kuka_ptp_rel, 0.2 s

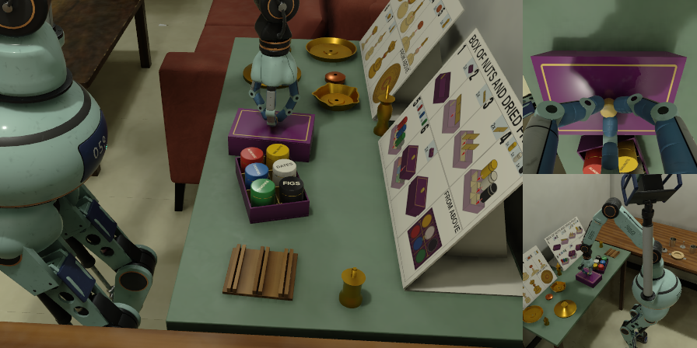R joints -14 33 116 -5 24 53, 413 106 846, 0 -1 -100, 82 -57 0, 13, tips 0 -16 144, 12 7 144, -12 8 144. Torso joints 288. Base. Camera 460 -941 1476, -6 80 -60, 100 7 0

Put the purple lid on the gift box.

PTP_REL {A1 0.00, A2 0.10, A3 -0.05, A4 -0.01, A5 -0.04, A6 0.01}
GRIP(0.5)
SET_thumb({thumb_x 0.0, thumb_y -7.7, thumb_z 5.7})
SET_index({index_x 9.5, index_y 4.4, index_z 9.1})
SET_middle({middle_x -9.3, middle_y 4.4, middle_z 8.9})
